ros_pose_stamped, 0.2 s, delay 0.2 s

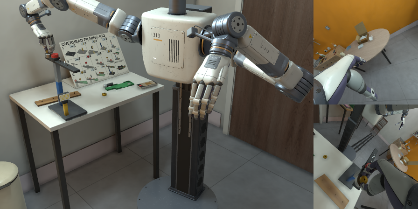R 142 -719 316, 0 0 -100, 13 99 0, 19, tips 14 30 123, 23 64 125, 6 63 125, -10 42 56, -22 41 51. L 519 347 433, 0 0 -100, -100 0 0, 96, tips 15 12 123, 21 -106 124, 4 -106 125, -13 -107 122, -28 -104 102. Base. Camera 1275 678 841, -76 -48 -45, -54 84 0
right_pose: {position: {x: 0.1417, y: -0.7186, z: 0.3157}, orientation: {x: 0.063, y: 0.998, z: -0.001, w: 0.000}}
right_gripper: {position: 0.0187}
right_thumb: {thumb_x: 0.0135, thumb_y: 0.0298, thumb_z: 0.1235}
right_index: {index_x: 0.0233, index_y: 0.0638, index_z: 0.1249}
right_middle: {middle_x: 0.0064, middle_y: 0.0631, middle_z: 0.1249}
right_ring: {ring_x: -0.0097, ring_y: 0.0422, ring_z: 0.0560}
right_little: {little_x: -0.0217, little_y: 0.0415, little_z: 0.0511}
left_pose: {position: {x: 0.5194, y: 0.3466, z: 0.4332}, orientation: {x: 0.707, y: -0.707, z: 0.000, w: 0.000}}
left_gripper: {position: 0.0960}
left_thumb: {thumb_x: 0.0151, thumb_y: 0.0120, thumb_z: 0.1231}
left_index: {index_x: 0.0211, index_y: -0.1057, index_z: 0.1242}
left_middle: {middle_x: 0.0040, middle_y: -0.1062, middle_z: 0.1253}
left_ring: {ring_x: -0.0125, ring_y: -0.1069, ring_z: 0.1215}
left_little: {little_x: -0.0281, little_y: -0.1044, little_z: 0.1022}
base: {forward: 0.0000, left: 0.0000, turn_left: 0.000}

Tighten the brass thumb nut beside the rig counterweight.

right_pose: {position: {x: 0.1427, y: -0.7187, z: 0.3163}, orientation: {x: 0.502, y: 0.865, z: 0.001, w: 0.000}}
right_gripper: {position: 0.0038}
right_thumb: {thumb_x: 0.0168, thumb_y: 0.0450, thumb_z: 0.1188}
right_index: {index_x: 0.0223, index_y: 0.0564, index_z: 0.1229}
right_middle: {middle_x: 0.0062, middle_y: 0.0556, middle_z: 0.1217}
right_ring: {ring_x: -0.0107, ring_y: 0.0432, ring_z: 0.0560}
right_little: {little_x: -0.0211, little_y: 0.0408, little_z: 0.0516}
left_pose: {position: {x: 0.5196, y: 0.3472, z: 0.4329}, orientation: {x: 0.707, y: -0.707, z: 0.000, w: 0.000}}
